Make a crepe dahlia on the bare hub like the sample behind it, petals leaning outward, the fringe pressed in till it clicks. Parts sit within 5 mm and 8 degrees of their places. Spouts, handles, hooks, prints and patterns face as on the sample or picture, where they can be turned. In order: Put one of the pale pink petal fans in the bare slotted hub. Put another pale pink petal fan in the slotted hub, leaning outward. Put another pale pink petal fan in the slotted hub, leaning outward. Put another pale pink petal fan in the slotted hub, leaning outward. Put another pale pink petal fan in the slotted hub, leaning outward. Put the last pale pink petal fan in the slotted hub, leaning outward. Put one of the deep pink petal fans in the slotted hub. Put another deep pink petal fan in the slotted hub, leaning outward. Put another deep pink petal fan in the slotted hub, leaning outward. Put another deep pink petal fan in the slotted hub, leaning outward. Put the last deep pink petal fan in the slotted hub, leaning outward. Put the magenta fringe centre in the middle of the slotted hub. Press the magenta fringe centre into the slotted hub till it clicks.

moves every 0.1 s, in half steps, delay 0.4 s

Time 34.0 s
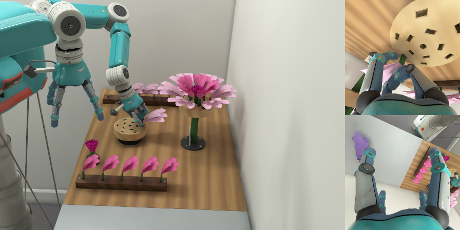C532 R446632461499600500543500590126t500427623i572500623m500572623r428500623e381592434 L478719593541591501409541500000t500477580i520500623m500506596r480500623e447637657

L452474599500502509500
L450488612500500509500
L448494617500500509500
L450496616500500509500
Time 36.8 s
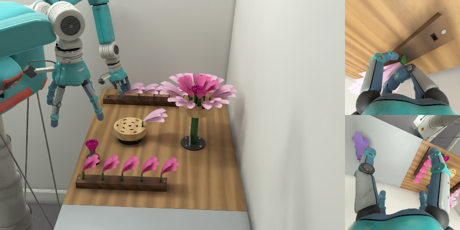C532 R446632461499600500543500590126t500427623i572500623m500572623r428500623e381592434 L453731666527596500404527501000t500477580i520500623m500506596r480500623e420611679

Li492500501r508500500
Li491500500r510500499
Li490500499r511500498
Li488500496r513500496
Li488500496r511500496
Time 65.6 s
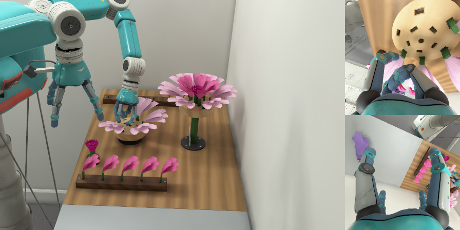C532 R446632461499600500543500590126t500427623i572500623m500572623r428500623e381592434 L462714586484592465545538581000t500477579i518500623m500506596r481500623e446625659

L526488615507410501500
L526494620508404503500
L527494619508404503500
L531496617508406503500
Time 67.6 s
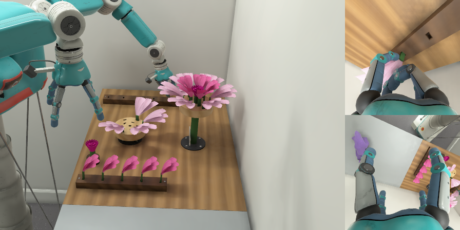C532 R446632461499600500543500590126t500427623i572500623m500572623r428500623e380592434 L505728666527596500404527500000t500477579i518500623m500506596r481500623e438627668

hold
L500502500
L500506500499500498500
L502508499
L502506499
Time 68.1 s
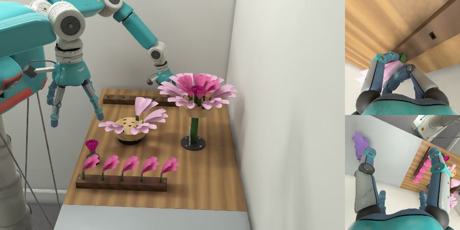C532 R446632461499600500543500590126t500427623i572500623m500572623r428500623e381592434 L505729666527596500404527501000t500477579i518500623m500506596r481500623e439627668

hold
hold
L498498501
hold
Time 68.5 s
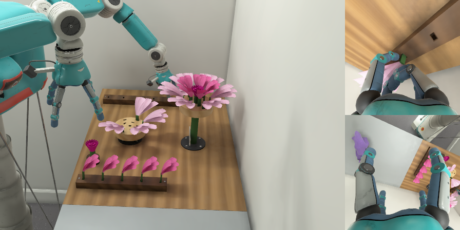C532 R446632461499600500543500590126t500427623i572500623m500572623r428500623e381592434 L506731666528596500404528500000t500477579i518500623m500506596r481500623e439629667

Li492500500r508500501
Li489500498r510500499
Li489500497r511500498
Li487500495r513500495
Li487500495r513500495
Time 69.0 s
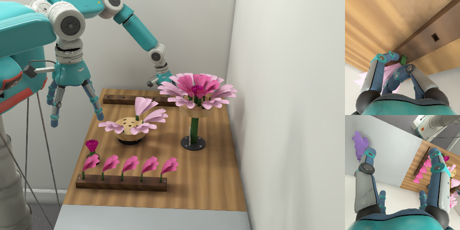C532 R446632461499600500543500590126t500427623i572500623m500572623r428500623e381592434 L506731666528596500404528501000t500477579i518500623m500506596r482500623e439629667

Lr513500494
hold
Li488500494
hold
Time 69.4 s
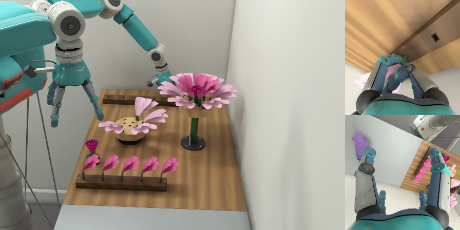C532 R446632461499600500543500590126t500427623i572500623m500572623r428500623e381592434 L506731666528596500404528501000t500477579i510500623m500506596r489500623e439629667

hold
L500492500
L500482500
L497468499501502497500
L492456497
L477446490499508498500
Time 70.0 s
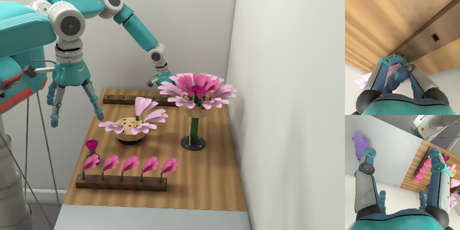C532 R446632461499600500543500590126t500427623i572500623m500572623r428500623e381592434 L506731666528596500404528501000t500477579i510500623m500506596r490500623e439629667

L457440477498516496500
L432434465499526494500
L411432458500532491500
L403434451497538490500
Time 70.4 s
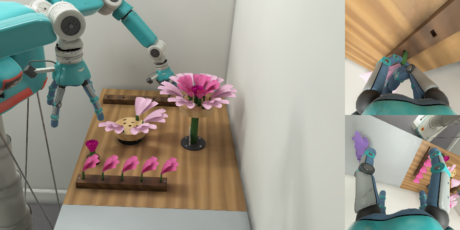C532 R446632461499600500543500590126t500427623i572500623m500572623r428500623e381592434 L504723664529596499404529503000t500477579i510500623m500506596r490500623e436622670

L402440445495544491500
L414448439495556494500
L428460436496568497500
L447474437497576499500
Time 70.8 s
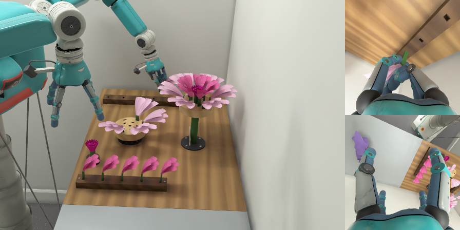C532 R446632461499600500543500590126t500427623i572500623m500572623r428500623e381592435 L490710657533594493408534521000t500477579i509500623m500506596r490500623e422606677

L464484440497576499500
L471488440498580501500
L470488432498594501500
L469486422498606501500
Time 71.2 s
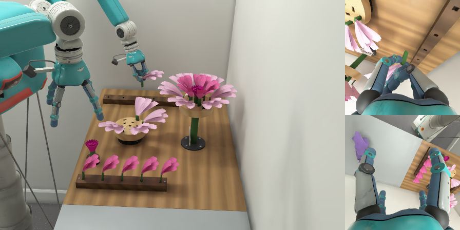C532 R446632461499600500543500590126t500427623i572500623m500572623r428500623e381592434 L471700642529592474432538562000t500477579i509500623m500506596r491500623e412598678

L467486418499610498500
L466486416499610498500
L466486416498610501500
L469486417498610501500e578532460
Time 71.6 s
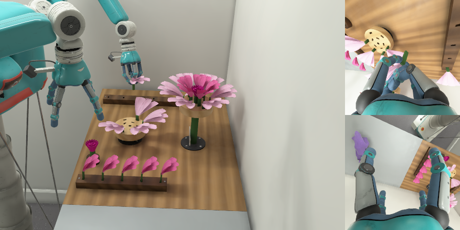C532 R446632461499600500543500590126t500427623i572500623m500572623r428500623e381592434 L464698627505592462486539591000t500477579i509500623m500506596r491500623e416601678

L469490419498608501500e583532448
L471496423500600500500e582534440
L477512438500586500500e574538435
L487528453499570498500
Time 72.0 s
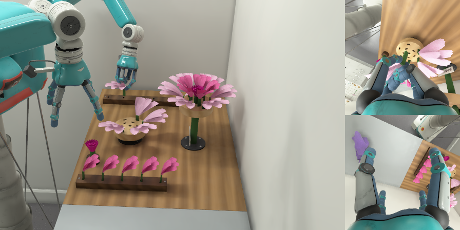C532 R446632461499600500543500590126t500427623i572500623m500572623r428500623e380592434 L458696611479592467549539578000t500477579i509500623m500506596r491500623e430608672

L497552472497552499500
L507566487498536501500
L510566497500524500500
L509558500500518500500
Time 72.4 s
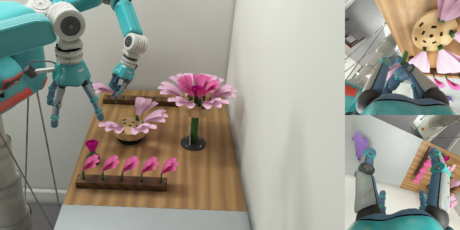C532 R446632461499600500543500590126t500427623i572500623m500572623r428500623e380592434 L452697596462592489588539527000t500477579i509500623m500506596r491500623e446616659

L507540501500512500500
L504522500499506498500
L500508500
hold
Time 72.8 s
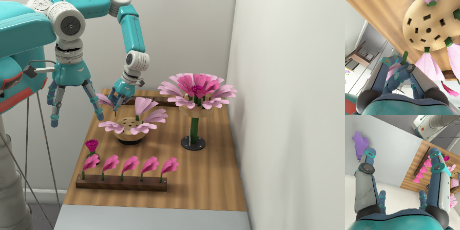C532 R446632461499600500543500590126t500427623i572500623m500572623r428500623e380592434 L454712593460592499592540502000t500477579i509500623m500506596r491500623e452625651

L498498501
hold
L499498503502500499500
L499500503503502496500
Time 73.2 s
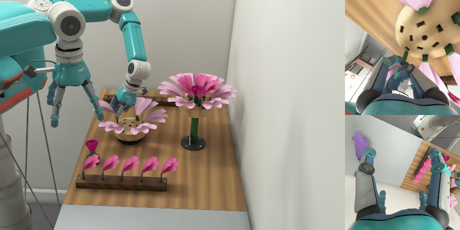C532 R446632461499600500543500590126t500427623i572500623m500572623r428500623e380592434 L455716593461592500592539499000t500477579i509500623m500506596r491500623e453628650

L499504503503502496500
L498506501
L496508500
L496508500
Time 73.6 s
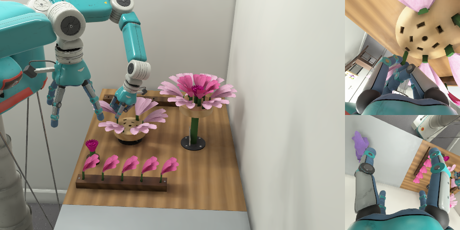C532 R446632461499600500543500590126t500427623i572500623m500572623r428500623e381592434 L455716594462593502593538499000t500477579i509500623m500506596r491500623e453628650

L497508499
L497508499
L498508501
L499506503
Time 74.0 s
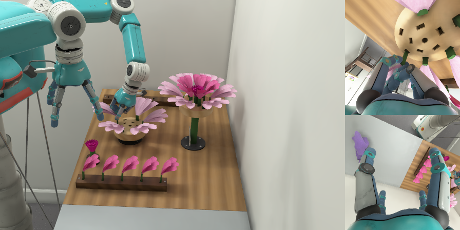C532 R446632461499600500543500590126t500427623i572500623m500572623r428500623e381592434 L455718593462593502593538499000t500477579i509500623m500506596r491500623e453629649

hold
hold
hold
L498504501
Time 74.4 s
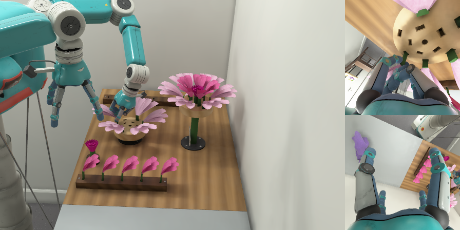C532 R446632461499600500543500590126t500427623i572500623m500572623r428500623e381592434 L455720593462593502593538499000t500477579i509500623m500506596r491500623e454630648

L498508501
L498512501
L498514501e504504491
L498514501
L500510500
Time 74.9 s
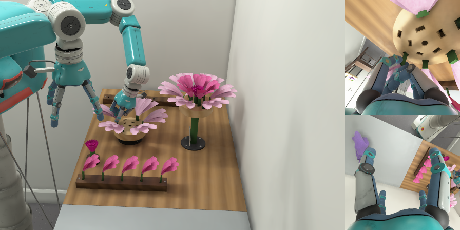C532 R446632461499600500543500590126t500427623i572500623m500572623r428500623e381592434 L455721594462593502593538499000t500477579i509500623m500506596r491500623e454630648

L498506501
hold
hold
Li508500500r492500500
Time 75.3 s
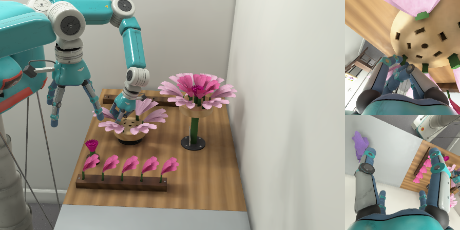C532 R446632461499600500543500590126t500427623i572500623m500572623r428500623e381592434 L455724593462593502593538499000t500477579i508500623m500506596r491500622e454631647

hold
Li508500500r492500500
Li509500500r492500500
Li505500500r495500500
Li502500500r497500501
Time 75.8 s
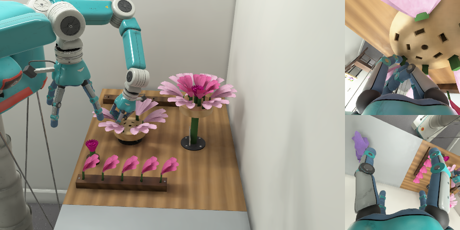C532 R446632461499600500543500590126t500427623i572500623m500572623r428500623e380592434 L455724594462593502593538499000t500477579i513500622m500506596r487500622e454632647

Li500500501r499500501
Lr500500501
hold
hold
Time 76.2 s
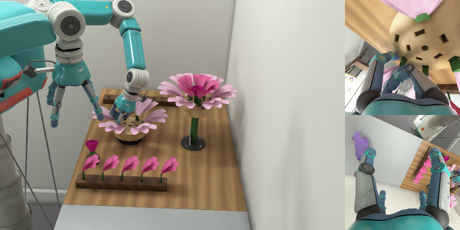C532 R446632461499600500543500590126t500427623i572500623m500572623r428500623e380592434 L455724593462593502593538499000t500477579i519500622m500506596r481500622e454632647

L501490502
L503480501
L504462500
L510446502500498500500
L516434510498488501500
L522430520498474501500
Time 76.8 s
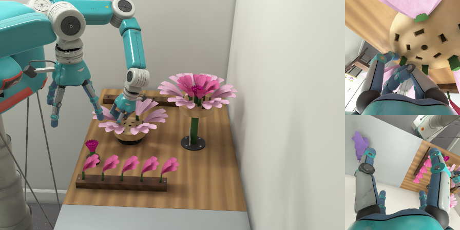C532 R446632461499600500543500590126t500427623i572500623m500572623r428500623e381592434 L455722593462593502593538499000t500477579i519500623m500506596r481500623e454631647

L528442537500452500500
L532458553501432497500
L535476568501414497500
L536488574503402496500
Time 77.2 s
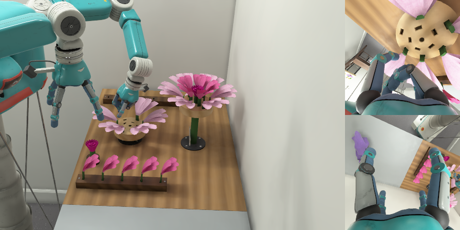C532 R446632461499600500543500590126t500427623i572500623m500572623r428500623e381592434 L459710595462593497592538508000t500477579i519500623m500506596r481500623e451623653

L538494577504396495500
L538496577504394495500
L536496578505396497500
L535494576506396499500
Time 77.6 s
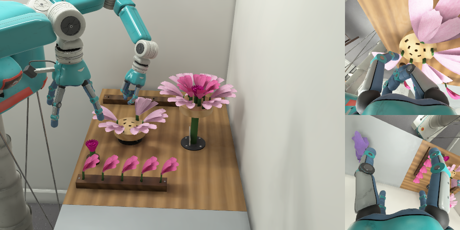C532 R446632461499600500543500590126t500427623i572500623m500572623r428500623e381592434 L466704608472593477571536560000t500477579i519500623m500506596r481500623e440616666

L537494576506396499500
L539496575507396501500
L543502575507400501500
L551508573505404502500
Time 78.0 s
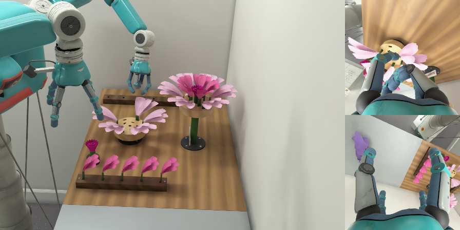C532 R446632461499600500543500590126t500427623i572500623m500572623r428500623e381592434 L476703627500595468499532595000t500477579i519500623m500506596r481500623e428609673

L565520570503412501500
L575532567503418501500e539524480
L584540567501426502500e554536470
L593542562500432500500e557552466
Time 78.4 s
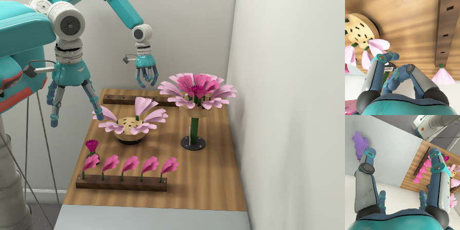C532 R446632461499600500543500590126t500427623i572500623m500572623r428500623e381592434 L487705643519596479435528571000t500477579i519500623m500506596r481500623e425607675

L588550561502438499500e557564462
L579548554502446499500
L565546539502460499500
L551544525500472500500
